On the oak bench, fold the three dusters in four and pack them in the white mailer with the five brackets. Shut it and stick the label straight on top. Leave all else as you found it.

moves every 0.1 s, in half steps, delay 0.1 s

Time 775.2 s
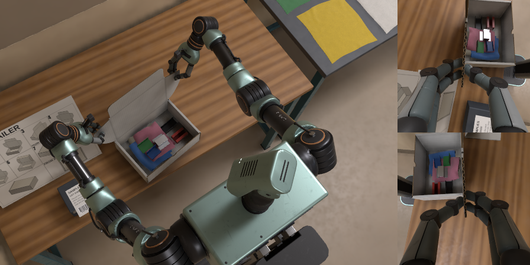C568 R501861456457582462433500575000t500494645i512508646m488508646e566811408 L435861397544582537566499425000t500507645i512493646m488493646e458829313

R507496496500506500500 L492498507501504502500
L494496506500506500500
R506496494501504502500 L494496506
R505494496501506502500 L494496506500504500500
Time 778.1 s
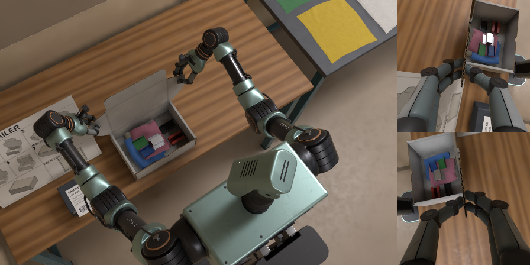C568 R505861452449582476460502592000t500494645i512507646m488509646e575827398 L431861404544582536567497426000t500507645i512494646m488492646e456822321

R506496485503518501500 L509498489500480500500
R506496485503518501500t500524486m500478489 L509496489500482500500
R504496488500520500500 L511496490503482501500
R504496486500520500500 L512498492503482501500
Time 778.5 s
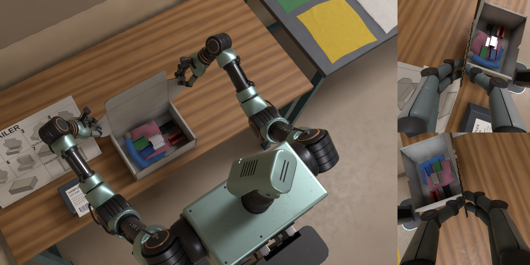C568 R506861450446582484473501596000t500494645i512507646m488509646e579831393 L432861402538582542577498436000t500507645i512494646m488492646e458828315

R504498486501518502500 L512498492502482499500
R504498486501518502500 L512498492500482500500
R501498485501518502500 L513498494500480500500
R501496485501518502500 L515498493502480499500m500522488
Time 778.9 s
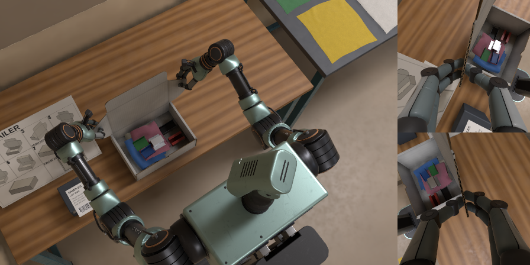C568 R507861448444582492486501599000t500494645i512506646m488510647e582835388 L433861400531582547585499447000t500507645i512495646m488491646e462832311

R499496485501520502500 L515498493503482501500
R499496485501520502500 L515498495503482501500
R498498486501518502500t500523486i500482490m500476487 L514498498502482499500
R498496486501518502500 L514498498502482499500
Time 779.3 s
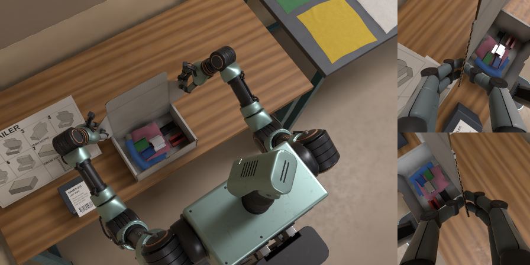C568 R507861446443582502502499600000t500494645i512507646m488510647e583839382 L435861399522582552592500460000t500507645i512494646m488491646e467837306

R498496486500518500500 L515496499502482499500
R496496487500518500500 L516498499502482499500
R496496487501518502500 L516498499501482497500
R496496487501518502500 L515496499499482498500
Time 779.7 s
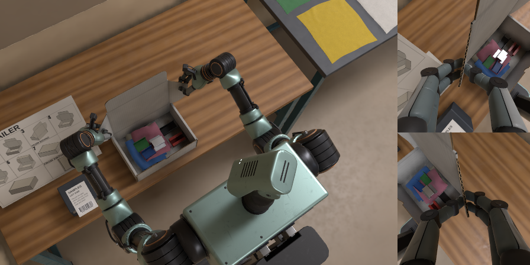C568 R507861444444582508514499599000t500494645i512507646m488509647e583841378 L436861398516582555596501471000t500506645i512494646m488491646e470839304

R496496487499520503500 L515498499500480500500
R494496487498520501500 L515498499502480499500
R496498487500518500500 L515498499502482499500
R496498487501518502500 L515498501500484500500
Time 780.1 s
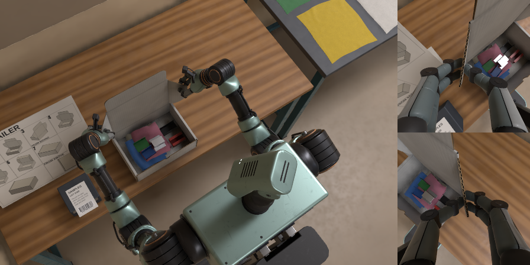C568 R507861442446582517529499596000t500494645i512507646m488509646e580843371 L438861398507582557599500487000t500506645i512494646m488492646e477841303

R494498489501518502500 L515498501500482500500
R494498489500518500500 L515498501500482500500
R494498489500516500500 L515498501502484499500
R494498489500516500500 L513498502502484499500t500478488i500523487
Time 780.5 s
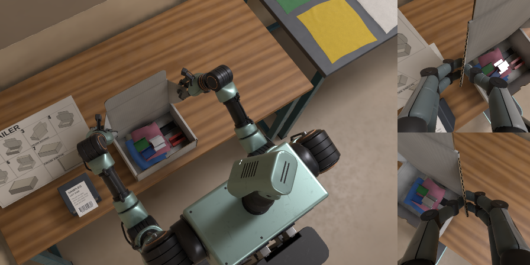C568 R506861441448582524540499592000t500494645i512507646m488509646e578844366 L440861398500582557600501498000t500506645i512493646m488492646e482842304

R495498491499512503500 L511498501500488500500
R496498493499508503500 L509498501500492500500
R499498496500504500500
R499498496500502500500
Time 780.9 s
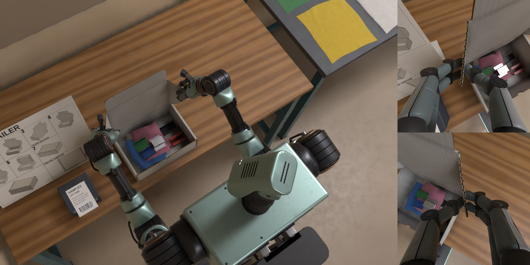C568 R505861439450582528549500587000t500494645i512507646m488509646e575844361 L441861398495582557600501508000t500506645i512493646m488492646e487843304

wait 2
Rt500522487i500480489m500478488
Rt500512494i500490495m500488495 Lt500489495i500512494m500511495
Rt500501500i500499500m500499500 Lt500501500i500501500m500501500
Rt500499500i500501500m500501500 Lt500501500i500499500m500499500
Rt500497500i500502500m500502500 Lt500503500i500498500m500498500
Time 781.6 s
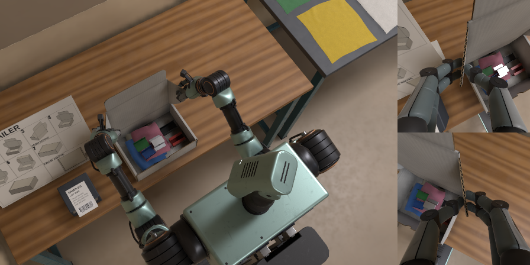C568 R505861439451582529549499587000t500493645i512509647m488510647e575844361 L441861398495582557600501508000t500508645i512492647m488491646e487843304

Rt500496499i500503499m500503499 Lt500503499i500497499m500497499
Rt500490500i500507499m500507499 Lt500509500i500492499m500493499
R499498498t500483500i500516500m500515498 L504498499t500516500i500484500m500484499
Rt500477501i500521501m500524499 Lt500522501i500478500m500474499
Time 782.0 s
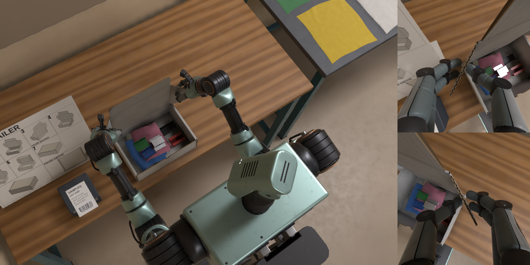C568 R505861439450582528549500587018t500484645i512516646m488520646e574844361 L441861398495582557600500508017t500517645i512484646m488481646e487843304

Rm500523499 Lm500475498
Rm500511500 Li500490500m500488500
Rm500500501 Lt500504500m500501501
Rm500494501 Lm500507501
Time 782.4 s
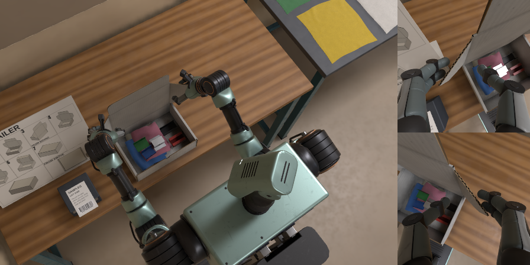C568 R505861439450582528549500587052t500467646i512532647m488539646e574844361 L442861398495582557600500508052t500533646i512468646m488460645e487843304

Lm500506501
hold
hold
Rm500498500
hold
